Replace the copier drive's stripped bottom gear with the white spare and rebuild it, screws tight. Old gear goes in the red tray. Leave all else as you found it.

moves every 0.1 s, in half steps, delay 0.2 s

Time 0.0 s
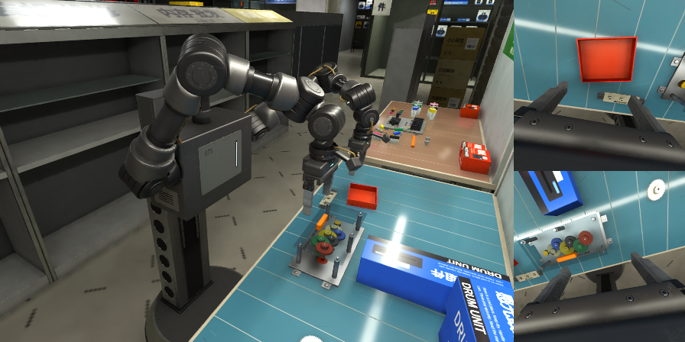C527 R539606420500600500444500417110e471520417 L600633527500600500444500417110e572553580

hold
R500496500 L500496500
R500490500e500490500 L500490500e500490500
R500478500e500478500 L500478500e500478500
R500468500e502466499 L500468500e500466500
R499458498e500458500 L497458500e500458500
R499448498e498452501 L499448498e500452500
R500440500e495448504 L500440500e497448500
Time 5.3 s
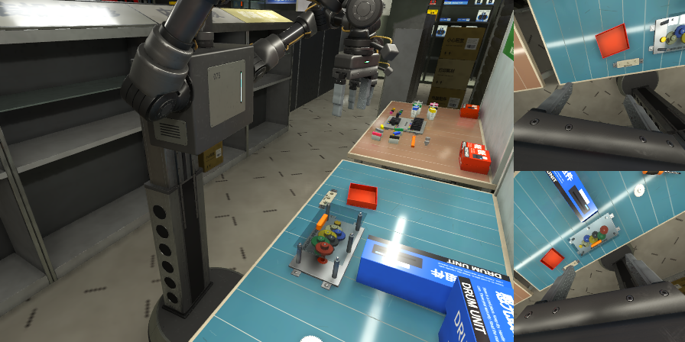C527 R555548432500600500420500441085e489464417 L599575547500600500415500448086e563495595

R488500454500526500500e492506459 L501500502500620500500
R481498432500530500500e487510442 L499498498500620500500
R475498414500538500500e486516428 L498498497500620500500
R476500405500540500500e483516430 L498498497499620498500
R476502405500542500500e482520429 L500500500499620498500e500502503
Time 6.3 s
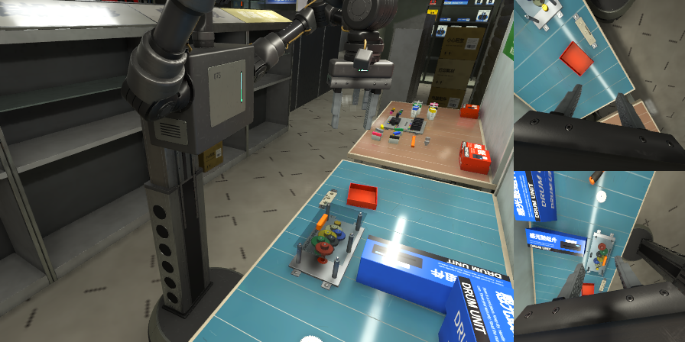C527 R547548400500600500400500509055e483470392 L599575547500600500488500599062e561491594

R478500407499544498500 L500500500499620498500
R479500408499542498500 L501500502499612498500
R477500410498542501500 L501500502500574500500
R475498406500542500500 L500500500500534500500
R476500405500542500500
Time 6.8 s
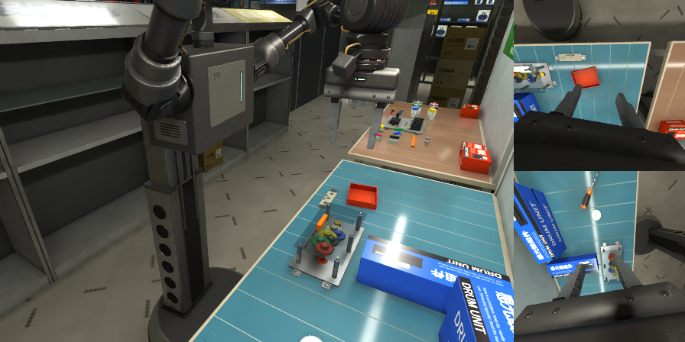C527 R541548377500600500410500544055e477473382 L599575547500600500576500565062e562492594

R476500405500544500500
R476500408498544501500
R476500408498544501500
R478500407498542501500 L498500501
R478504411499540498500
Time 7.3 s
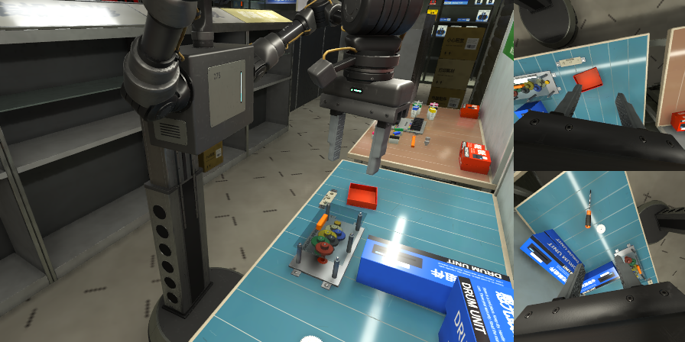C527 R535548355500600501432500573055e475477376 L599575547500600500580500560062e562492594

R481520422499536498500
R484540435498530501500
R489570458498518501500
R494596479498510501500
R498614494
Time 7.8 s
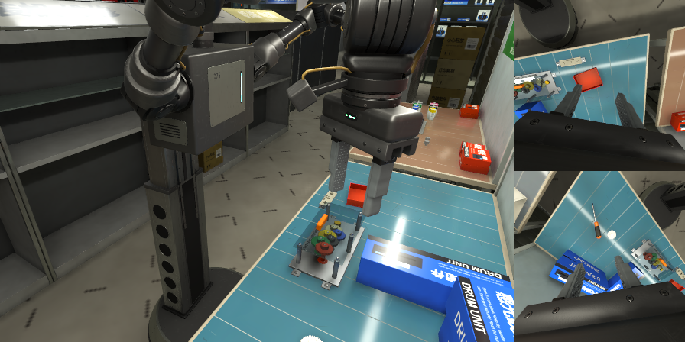C527 R531553336500600500457500590055e478485371 L599575547500600500580500560062e562492594

R499620498
R500622500
R501624502
R501622502
R500622500e499584466
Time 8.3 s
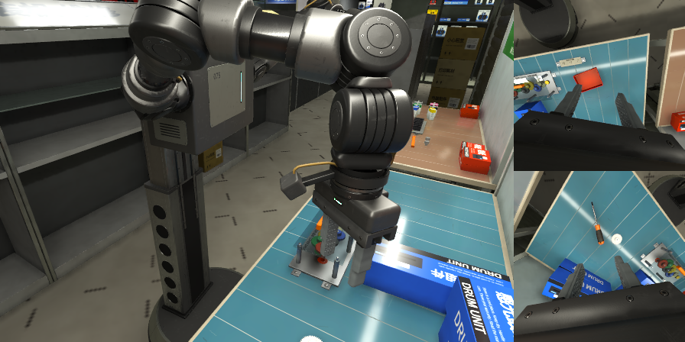C527 R530581334499600500459500591055e474499359 L599575547500600500580500560062e562492594

R500620500e502590469
R499624498e505594474
R500620500e507584482
R498624501e506592485
R500622500e512590493
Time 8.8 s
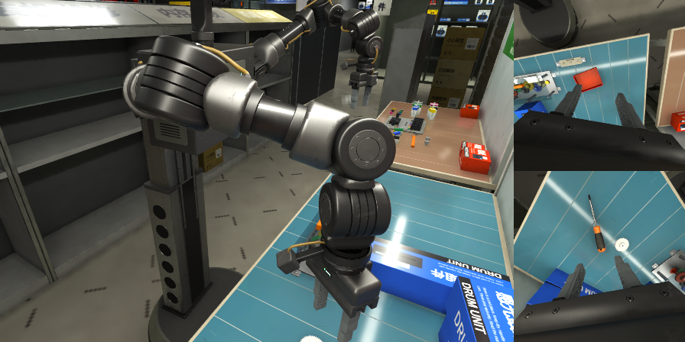C527 R530611334499600500459500591055e475518352 L599575547500600500580500560062e561492595

R500622500
R500616500
R497608500
R494586499
R493560498
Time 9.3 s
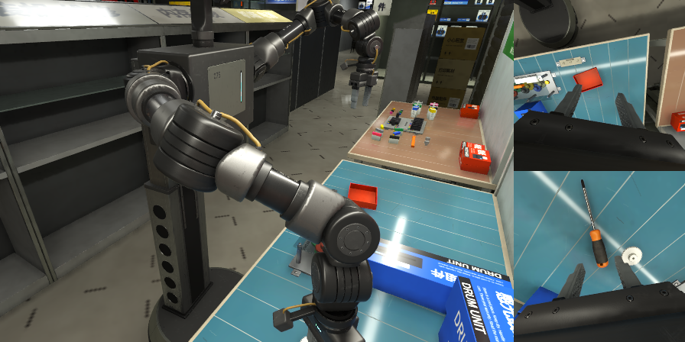C527 R530641334499600500459500591055e479539351 L599575547500600500580500560062e562492594

R493532498
R494516499
hold
R499500498
hold
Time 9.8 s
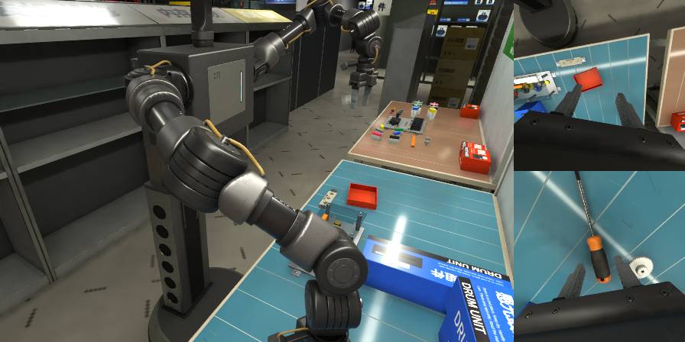C527 R529652334500600500459500591055e481548352 L599575547500600500580500560062e562492594

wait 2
R492506496
R484514492502498499500
R473526488
R471532484
R475536486
R486534491
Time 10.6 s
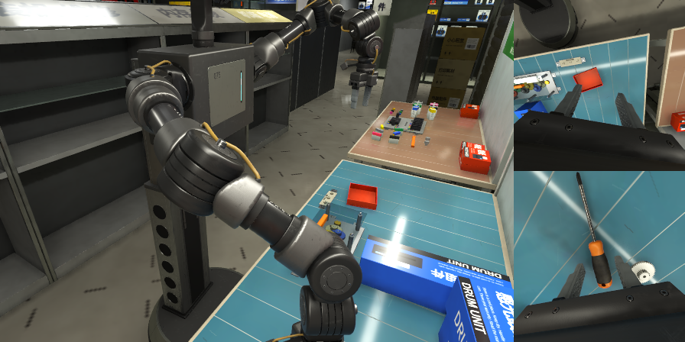C527 R527654333500600500458500591055e479550351 L599575547500600500580500560062e562492594

R493526498
R498516501
R498508501
hold
hold
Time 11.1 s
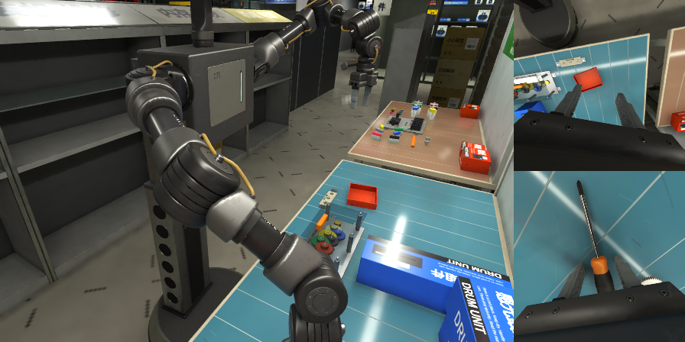C527 R523661330500600501458500591055e477554351 L599575547500600500580500560062e562492594

R500500500500498500460
R500500500500498500460
R500500500500500500460
R500498500500500500462
hold
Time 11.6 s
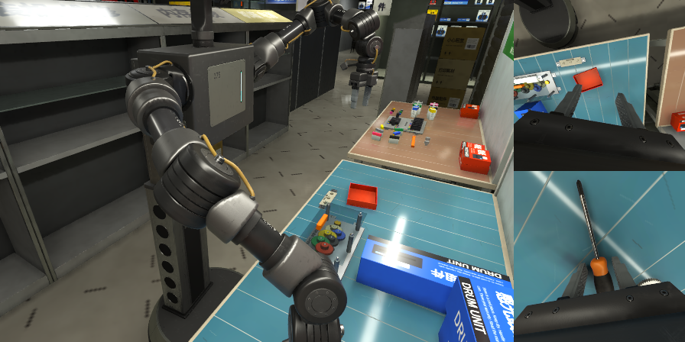C527 R523662330500600500457500590045e477555351 L599575547500600500580500560062e562492594

R500498500500500500500
hold
R500492500
R500482500
R500460500
R500440500
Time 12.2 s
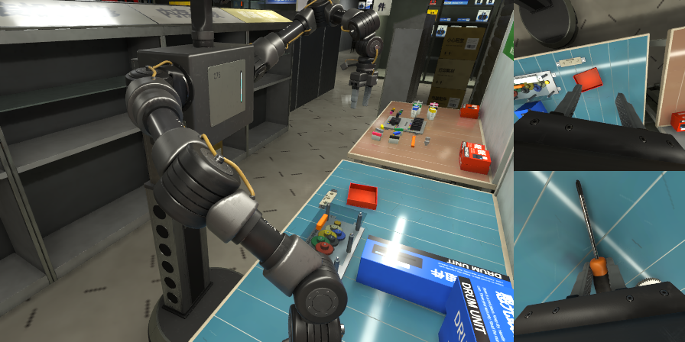C527 R523661330500600500457500591027e477554351 L599575547500600500580500560062e562492594

R500418500
R498408501
R498404501
R498408501
R500410500
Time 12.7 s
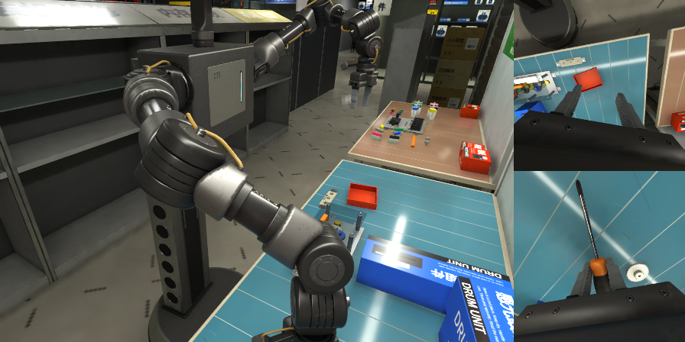C527 R523644330501600500457500591027e473544348 L599575547500600500580500560062e562492594

R501414502 L499500498
R504420512502498499500 L496502491499504498500
R506430528502496496500 L488504481496508498500
R511452562506490491500e471468494 L477508460490514497500e506518508
R515474594511484484500e467482492 L464512439486522495500e508526511
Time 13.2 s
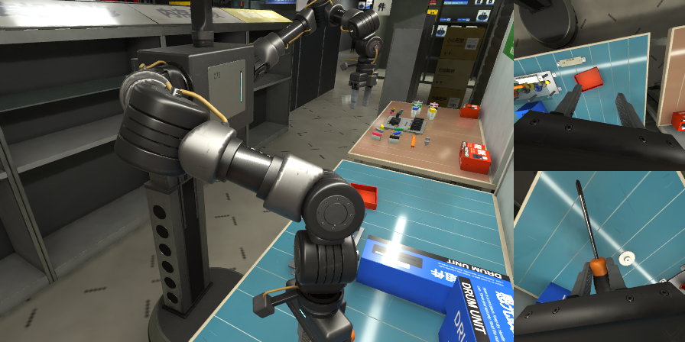C527 R523623332501600501457500590027e468531346 L599575546501600499581500559062e562492594

R519488616514480482500 L456516421481530492500e512528509
R521492624516480481500 L449518408478534491500e516532505
R523494628516478481500 L447518402477534492500e520530497
R523496630517478480500 L446520401475536494500
R524494629516478478500 L446518401474536492500
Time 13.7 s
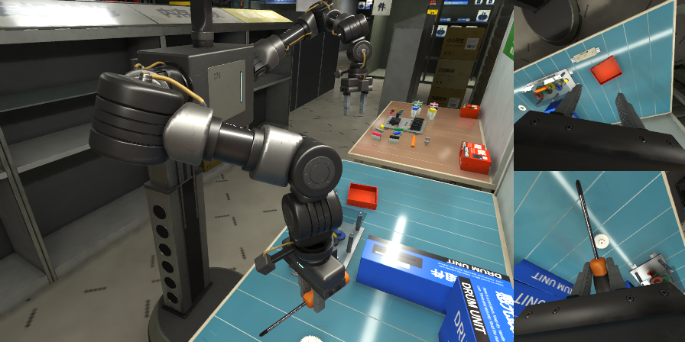C527 R527618356513599510445499583027e461527344 L589579529504599486592502540062e564497596

R522494629516480478500 L444518402474536492500
R522494629516480481500 L442516403475534494500e523514468
R520494630517478482500 L441518402475536496500e526514461
R521492632520478483500 L440518400476536501500
R520492630521478484500 L441518402475536504500
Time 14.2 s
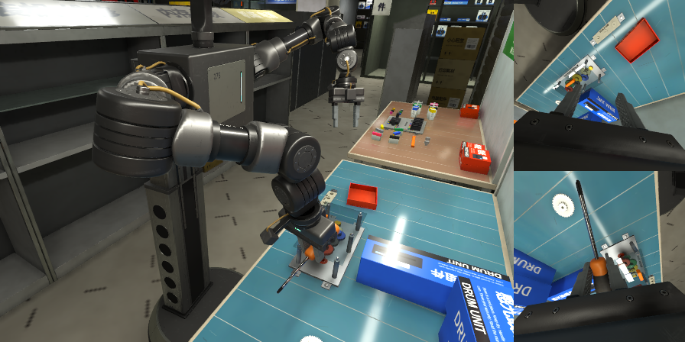C527 R532616383525594524432500573027e461531344 L577583508504594467599501514062e570502590

R520492630522478486500e542522513 L438516401474536505500
R521492632522478486500e550520517 L438518401474536505500
R518492631522480486500 L438518404474536505500
R517492630521480484500 L442516406475536504500
R518492627521480484500 L445514414476532505500e526540441
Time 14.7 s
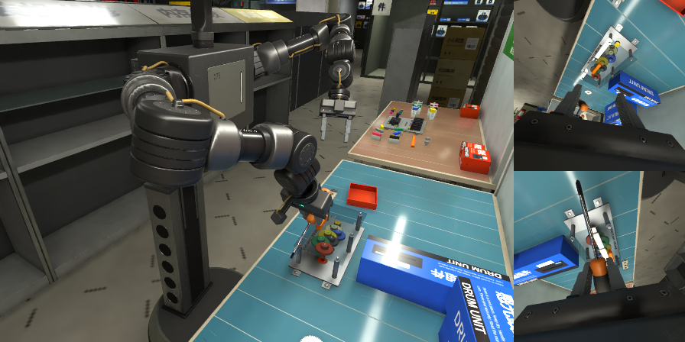C527 R537615415530585543420498560027e471536347 L562587484489586450599503484062e577508578

R517490620519480486500 L452512426480528503500
R512492596517484490500 L465510446484520502500
R509494568511488492500 L476506465488514501500
R505496534506494495500 L491502484
hold
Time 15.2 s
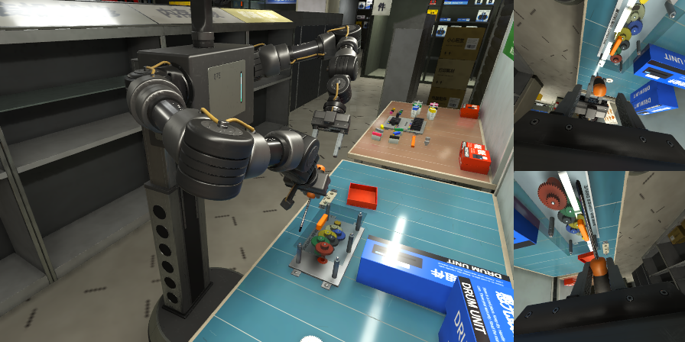C527 R541613445531572562411499545027e484544353 L549591464472575440591500458062e583517564

R500500500
hold
R500500500
L498504497
L494512492
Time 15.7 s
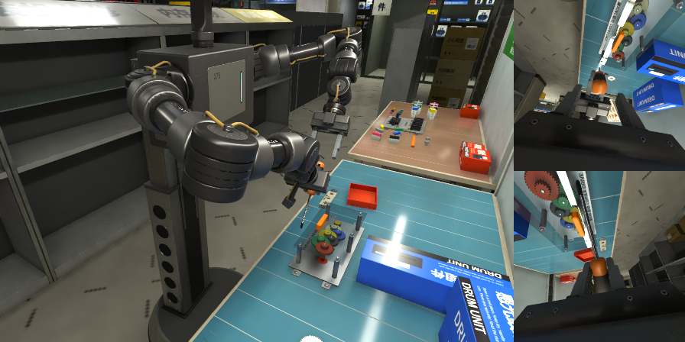C527 R542612448531571564410500543027e486546355 L549591463471574439590500457062e584519562

L489524478
L483540468
L480550457
L479554456
L480546460e503528440
